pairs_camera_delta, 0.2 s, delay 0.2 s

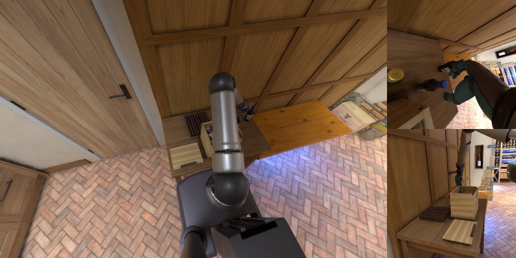R 365 -118 1018, 21 66 73, 56 -69 46, 47, tips 14 16 124, 24 78 126, 7 77 126, -10 41 66, -22 39 59. Base. Camera 992, 0 -55 -84

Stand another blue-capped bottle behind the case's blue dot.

position x=-3 y=+5 z=+9 rotation rx=+0.1 ry=+0.0 rz=+0.0 grip=-16 thumb thumb_x=+1 thumb_y=+13 thumb_z=+0 index index_x=+0 index_y=-13 index_z=+0 middle middle_x=+0 middle_y=-13 middle_z=+0 ring ring_x=+0 ring_y=+0 ring_z=+0 little little_x=+0 little_y=-1 little_z=+0 | base forward=+0 left=+0 turn_left=+0.0
